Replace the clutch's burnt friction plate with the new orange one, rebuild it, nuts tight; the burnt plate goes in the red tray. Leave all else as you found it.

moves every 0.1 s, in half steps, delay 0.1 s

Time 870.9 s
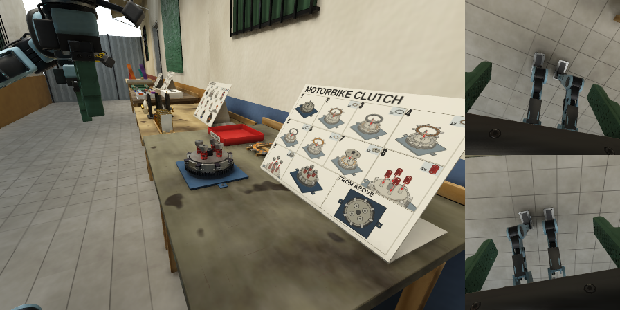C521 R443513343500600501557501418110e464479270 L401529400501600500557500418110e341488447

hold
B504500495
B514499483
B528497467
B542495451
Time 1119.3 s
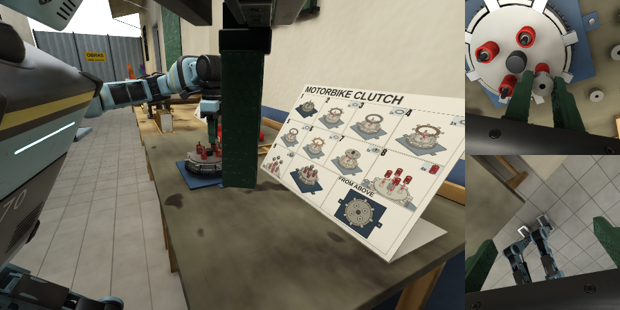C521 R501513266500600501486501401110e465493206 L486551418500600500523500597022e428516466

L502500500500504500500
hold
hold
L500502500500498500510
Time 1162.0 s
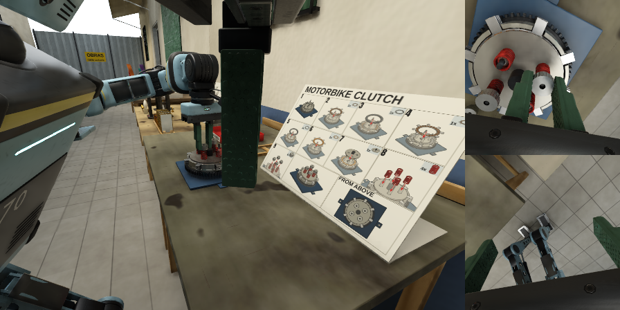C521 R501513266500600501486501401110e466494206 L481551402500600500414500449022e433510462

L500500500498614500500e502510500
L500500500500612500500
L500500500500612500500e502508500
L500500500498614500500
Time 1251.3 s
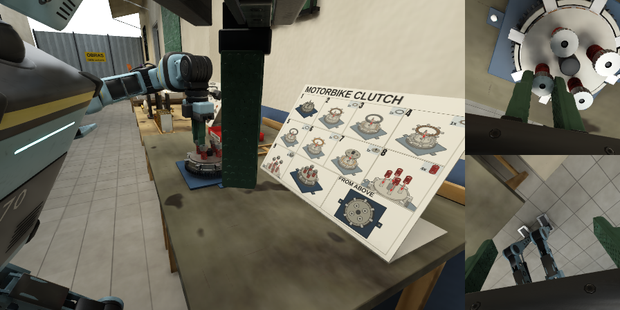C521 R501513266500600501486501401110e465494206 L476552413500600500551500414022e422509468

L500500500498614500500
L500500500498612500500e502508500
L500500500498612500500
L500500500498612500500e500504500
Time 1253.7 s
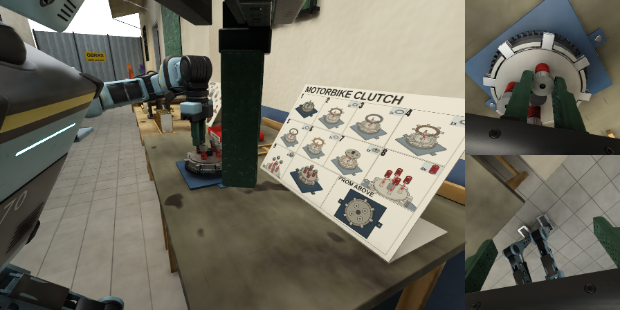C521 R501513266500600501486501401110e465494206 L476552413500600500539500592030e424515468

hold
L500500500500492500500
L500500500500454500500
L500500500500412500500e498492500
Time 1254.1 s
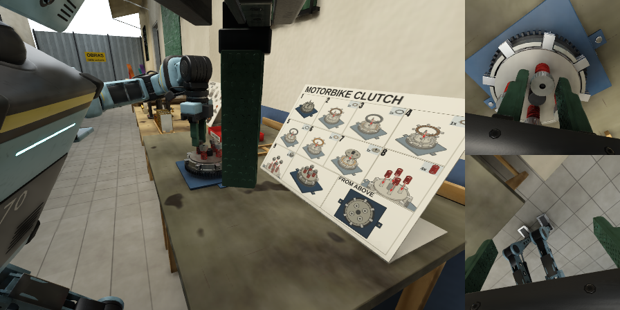C521 R501513266500600501486501401110e465494206 L476552413500600500533500594032e424515468

L500500500500390500500
L500500500500388500500
L500502500500388500500e498492500
L500500500500388500500
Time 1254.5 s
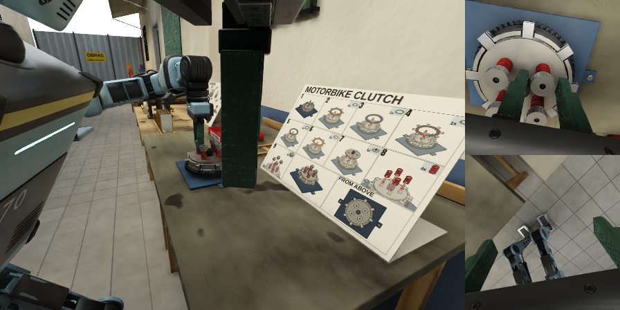C521 R501513266500600501486501401110e465494206 L476552413500600500456500590032e423514468

L500498500500386500500
L500500500500386502500
Re500502500 L500500500502388502500e500490500
L500500500502388500500
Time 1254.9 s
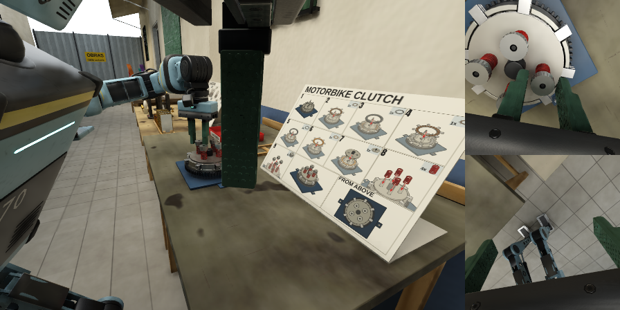C521 R501513266500600501486501401110e465494206 L476552413500600500404500527032e423513468

L500498500502388500500
L500500500500386500500e496494500
L500502500500386500500
L500500500500388500500
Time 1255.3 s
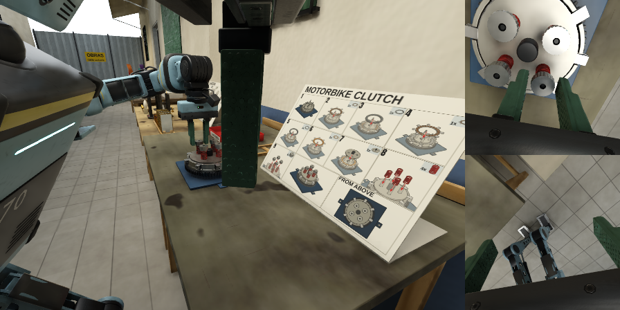C521 R501513266500600501486501401110e465494206 L476552413500600500416500446032e423511468

L500500500500388500500e496492500
L500500500500388500500
L500500500500388500500
L500500500500394500500e496490500
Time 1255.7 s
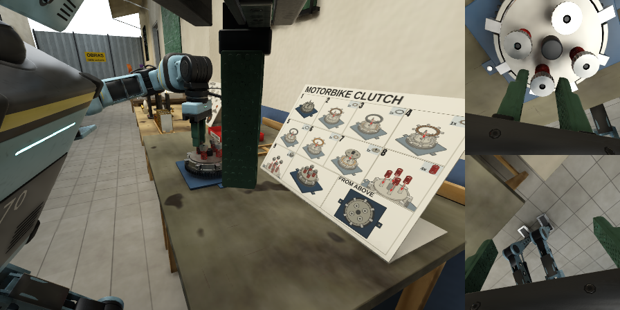C521 R501513266500600501486501401110e465494206 L476552413500600500483500401032e422510468

L500500500500434500500
L500498500500476500500
L500500500
L500500500500500500478
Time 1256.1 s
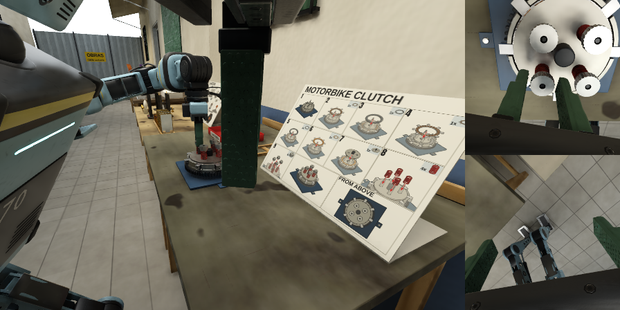C521 R501513266500600501486501401110e465494206 L476552413500600500523500403032e422508468

hold
hold
hold
L500500500500508500500
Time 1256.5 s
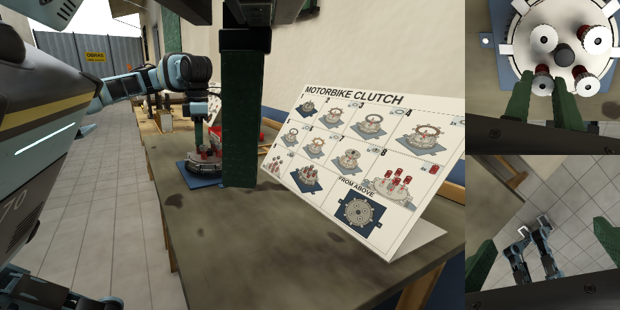C521 R501513266500600501486501401110e465494206 L476552413500600500523500403023e422508468

L500500500500548500500
L500500500500590500500
L500500500500608500500
L500500500500612500500e502506500
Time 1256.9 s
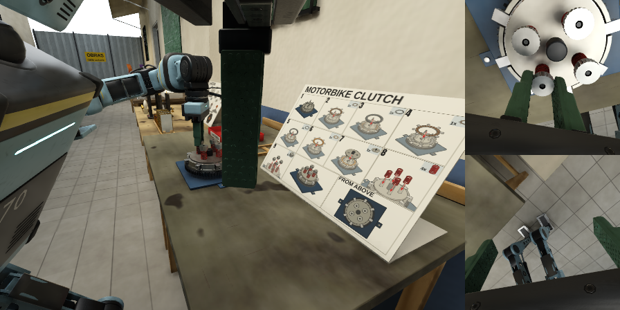C521 R501513266500600501486501401110e465494206 L476552413500600500479500402023e422510468

L500500500500612500500
L500500500500612500500e500500500
L500500500498612500500
L500500500498614500500
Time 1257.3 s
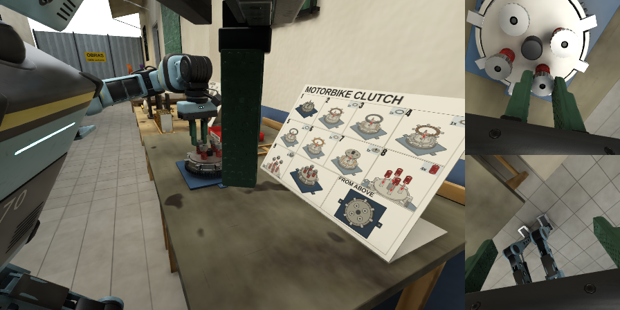C521 R501513266501600501486501401110e465494206 L476552413500600500414500449023e422511468

L500500500500614500500
L500500500500614500500e500504502
L500500500500612500500
L500500500500612500500
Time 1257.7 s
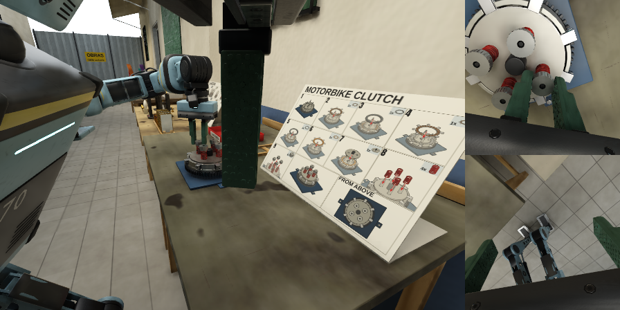C521 R501513266500600501486501401110e465494206 L476552413500600500405500531023e423512468

L500500500500612500500e502504500
L500500500500612500500
L500500500498614500500
L500500500498614500500e500502500
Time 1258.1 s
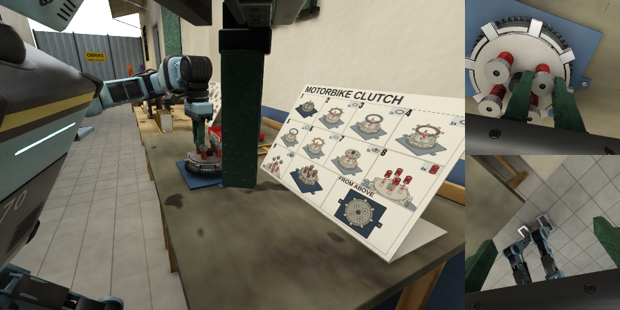C521 R501513266500600501486501401110e465494206 L476552413500600500459500591023e423513468

L500500500500612500500
L500500500500604500500
L500500500498568500500
hold
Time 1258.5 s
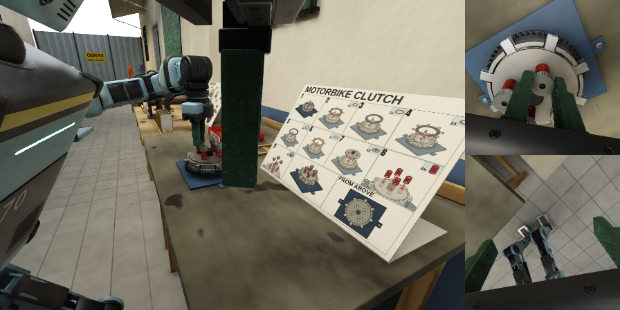C521 R501513266500600501486501401110e465494206 L476552413500600500534500594023e424515468

L500500500500506500500
hold
L500500500500502500511
hold
hold
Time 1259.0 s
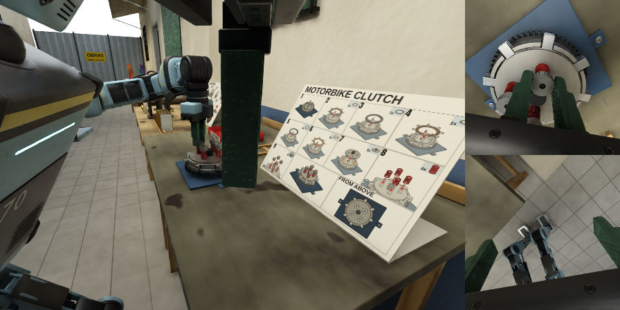C521 R501513266500600501486501401110e465494206 L476552413500600500538500593027e424515468

hold
L500498500
L500488500
L504476500
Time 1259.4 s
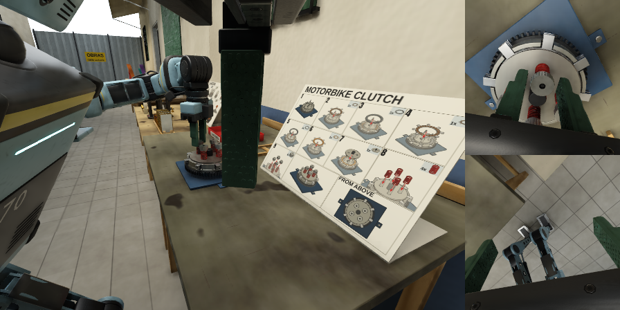C521 R501513266500600501486501401110e465494206 L476552413500600500538500592034e424515468

L515472505500498500500
L525476512500496500500
L538484518500494500500
L542492522500492500500e517494490
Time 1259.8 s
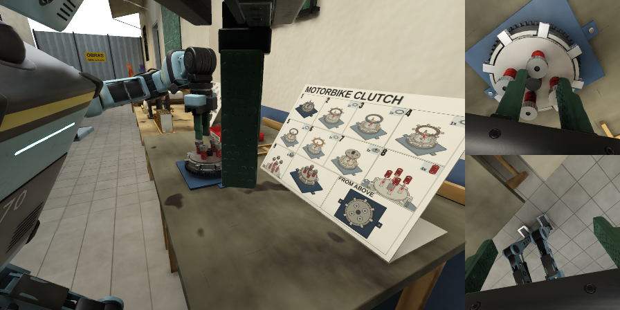C521 R501513266500600501486501401110e465494206 L480546415500600500537500593034e425513467

L536498517500494500500e513494493
L527500511500486500500e511494493
L515500507502450500500e506494497
L504500502502410500500e502494498
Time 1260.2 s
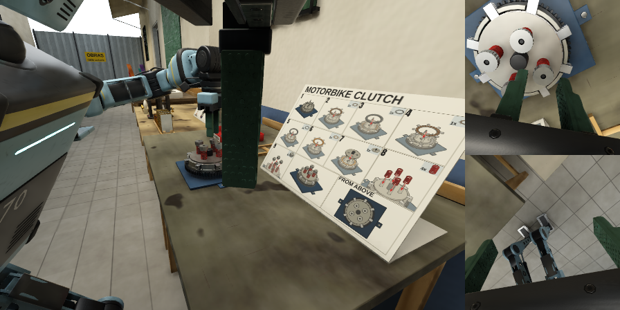C521 R501513266501600501486501401110e465494206 L487545418500600500526500597034e428512465

L500500500500392500500
L500498500500388498500
L500500500502388500500e498492502
L500500500502394500500
